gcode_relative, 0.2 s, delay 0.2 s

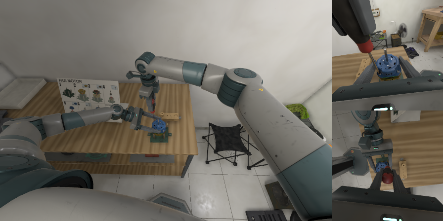R 554 228 1108, 0 0 -100, 100 -2 0, 31. L 531 188 973, 23 -85 -47, -97 -26 0, 83. Base. Head 16 51. Camera 129 25 1643, 61 18 -78, 28 -96 0

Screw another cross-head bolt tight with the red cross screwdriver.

T1 G91 G1 X0.3 Y-0.5 Z0.0 A0.0 B-0.1 C-15.9 S0.1
T2 G91 G1 X0.0 Y0.0 Z0.0 A0.0 B0.0 C0.0 S72.5
